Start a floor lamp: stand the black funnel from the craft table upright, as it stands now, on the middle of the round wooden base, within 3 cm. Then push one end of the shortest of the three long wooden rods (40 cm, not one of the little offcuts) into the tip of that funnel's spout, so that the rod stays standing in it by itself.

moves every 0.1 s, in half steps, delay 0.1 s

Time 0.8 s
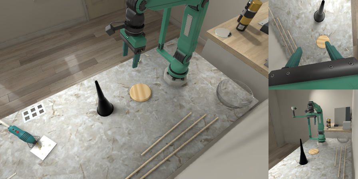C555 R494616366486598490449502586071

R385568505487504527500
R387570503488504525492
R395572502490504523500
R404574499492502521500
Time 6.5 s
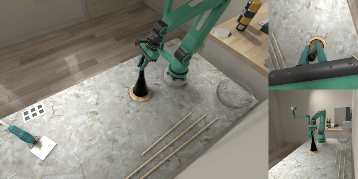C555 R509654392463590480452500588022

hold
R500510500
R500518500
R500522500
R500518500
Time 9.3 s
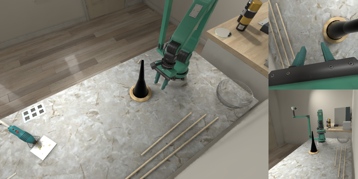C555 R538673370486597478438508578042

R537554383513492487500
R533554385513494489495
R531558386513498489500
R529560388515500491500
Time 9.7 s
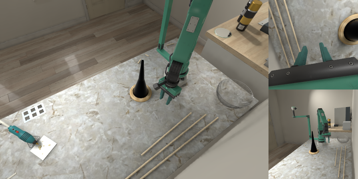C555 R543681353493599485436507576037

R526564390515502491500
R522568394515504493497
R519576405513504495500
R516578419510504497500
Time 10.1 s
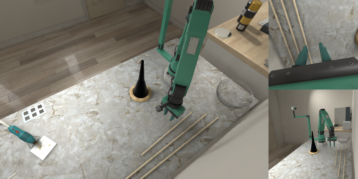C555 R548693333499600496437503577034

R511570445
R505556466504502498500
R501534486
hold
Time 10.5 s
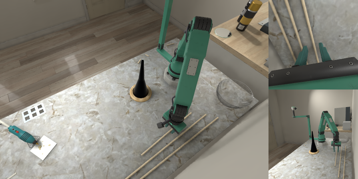C555 R550705324500600500438500578034

hold
hold
R500516500500500500497
R500532502
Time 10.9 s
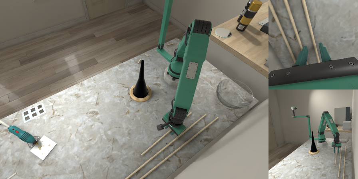C555 R550706324500600500438500579034

R500550502
R500554502498500500495
R500546500
R500534500
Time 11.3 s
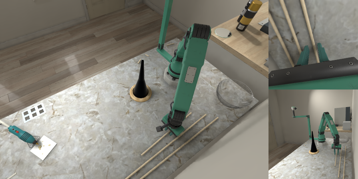C555 R550713324500600500438500579026

R500518500500500500500
hold
hold
R500500500500500500474
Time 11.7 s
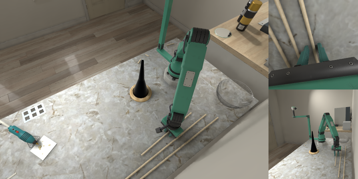C555 R550717324500600500438500579026

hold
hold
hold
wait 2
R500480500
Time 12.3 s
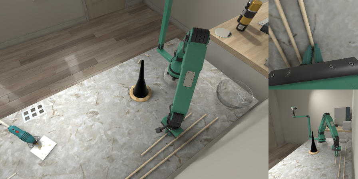C555 R550717324500600500438500579008

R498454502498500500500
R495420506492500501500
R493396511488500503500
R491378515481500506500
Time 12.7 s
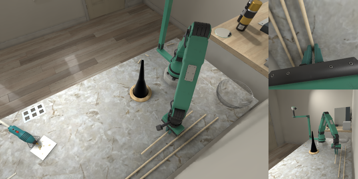C555 R550706325499600496438502579009

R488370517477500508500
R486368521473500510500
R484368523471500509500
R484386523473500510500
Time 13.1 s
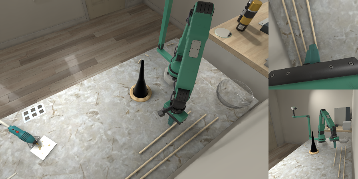C555 R548683328494598481438512577000

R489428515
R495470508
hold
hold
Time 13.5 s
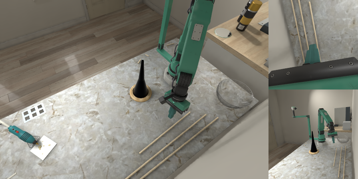C555 R546674330492596473437516576000

R502514496506500497534
R505532492515500495500
R509556485525500492500
R512572481531502489500
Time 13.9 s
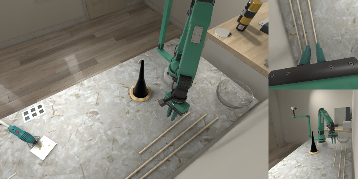C555 R547677329494597478438513577028

R512578481531502489500
R509580485527502492500
R507588491519500494500
R505598492512500497500
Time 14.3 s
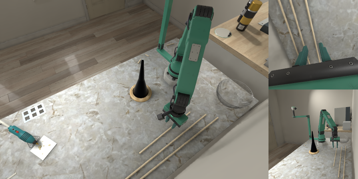C555 R549690326499600496439503579034

R502588496506500499500
R500568498
R500538500
hold
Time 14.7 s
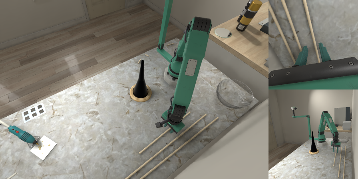C555 R549705325500600500439500579034

hold
hold
R498516502500500500497
R498532502500500500492
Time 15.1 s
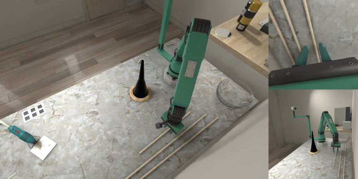C555 R549706325500600500439500579034

R498550504
R498552502
R500546502
R500534500
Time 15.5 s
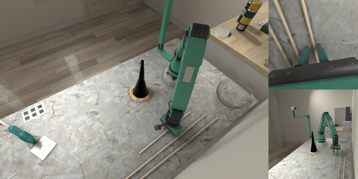C555 R549715326500600500439500579026

hold
hold
R500502500
R500500500500500500474
hold
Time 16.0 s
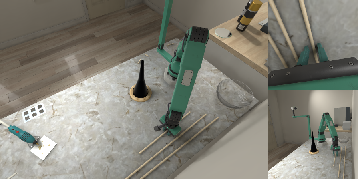C555 R549717326500600500439500579026

hold
hold
hold
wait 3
R500480500
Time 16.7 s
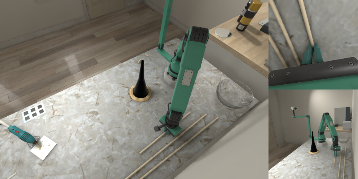C555 R549717326500600500439500579008

R498456502498500502500
R495422506492500501500
R493396509487500505500
R491378513481500506500
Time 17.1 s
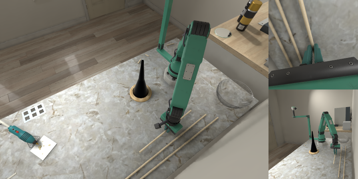C555 R548706327499600496439502579008

R488372517477500508500
R486370521473500510500
R484368523471500509500
R484368525471500511500
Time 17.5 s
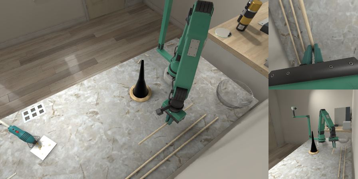C555 R546686329495598483439510578008

R481368526469500513500
R481370528469500513500
R479370532468500515500
R477370534468500517500
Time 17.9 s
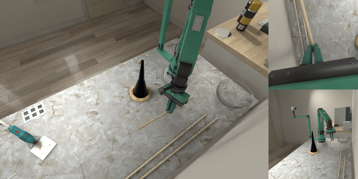C555 R543660334487592462437521575008

R474370538468500519500
R474372542468500521500
R474372544468500523500
R472372546468502525500
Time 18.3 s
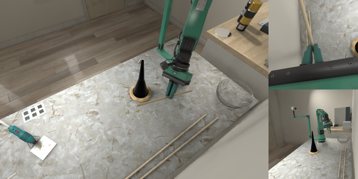C555 R539641340478582447435528570008

R469370547467502527500
R469372549469504529500
R469372553471504531500
R466374557473508534500
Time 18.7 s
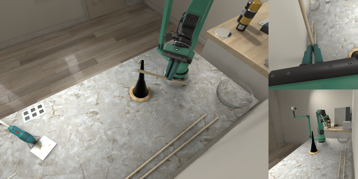C555 R534618348465566433431530566008

R464376561473510536500
R464384565474512538500
R461392569476514538500
R461404573480518538500
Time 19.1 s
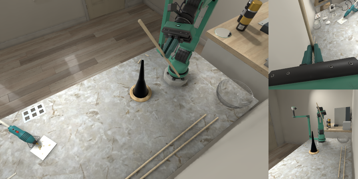C555 R528597358449545426428526565008

R461416577484520539500
R460434581488524539500
R458450584490526539500
R458470588492530537500
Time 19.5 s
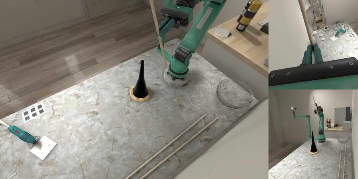C555 R521583373431522431433515573008

R458484588497532536500
R460498585499532532500
R465510577501530528500
R474520560502524520500
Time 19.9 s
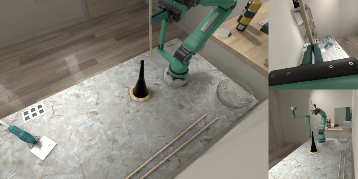C555 R514581387416505445446504584008

R482528541501516514500
R490526521
R495522510500504502500
R498514504
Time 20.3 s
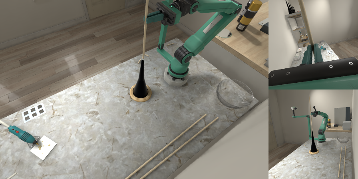C555 R511585393412500452452500588008

R500508500
hold
hold
hold
R500502500
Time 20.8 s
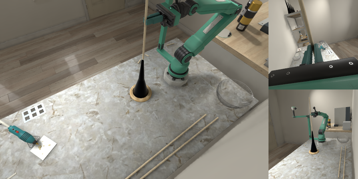C555 R511586393412500452452500588008

R498506500
R498510502
R498512502
R500512502
R500512500
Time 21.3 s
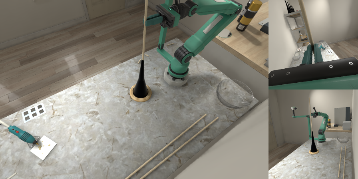C555 R511588393412500452452500588008

R500512500
R500514500
R500514500
R500510500500500500500
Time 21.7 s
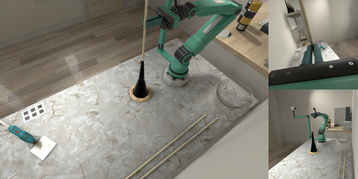C555 R511590393412500452452500588008

hold
hold
hold
R500510500
R500520500
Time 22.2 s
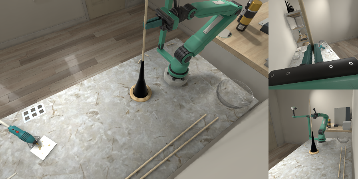C555 R511591393412500452452500588008

R500530500
R498538500
R498540500
R498538500
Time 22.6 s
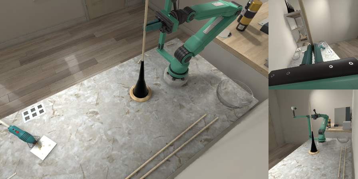C555 R511594393412499452452500588008

R498530500
hold
hold
hold
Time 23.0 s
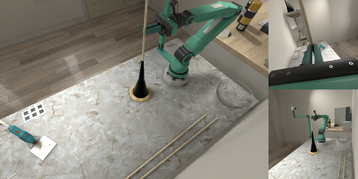C555 R511598393412499452452500588008

hold
R500504500
R500500500502500498537
hold
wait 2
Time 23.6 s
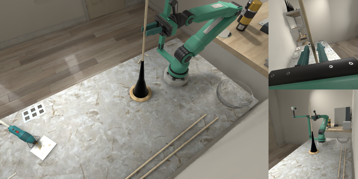C555 R511598393412500452452500588036

hold
hold
R502498500500500498507
R508496503503500494500
R517492510507500489510
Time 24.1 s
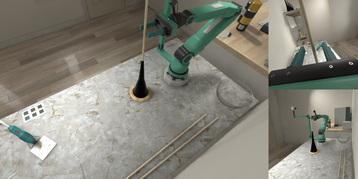C555 R511598393412500452452500588052

R531488517512500479500
R540488522515500469506
R544486522517500465500
R542488522517500465500
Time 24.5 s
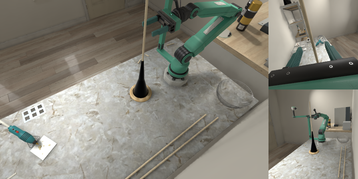C555 R515596395413512453452500588068

R535490517515500471500
R525494512512500479500
R513496507
R506498503503500494503
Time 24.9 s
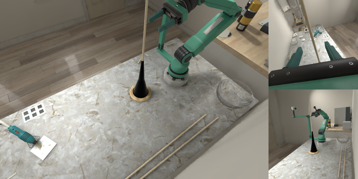C555 R522594399417533455452500588068

hold
R500500500
hold
hold
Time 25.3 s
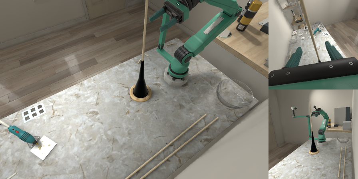C555 R523594399418535455452500588071

hold
hold
hold
hold
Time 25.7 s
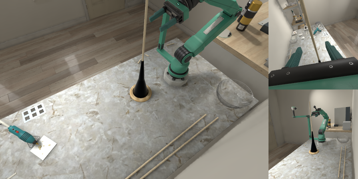C555 R523594399418534455452500588071

hold
hold
hold
hold
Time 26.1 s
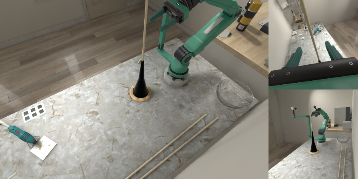C555 R523594399418534455452500588071

done
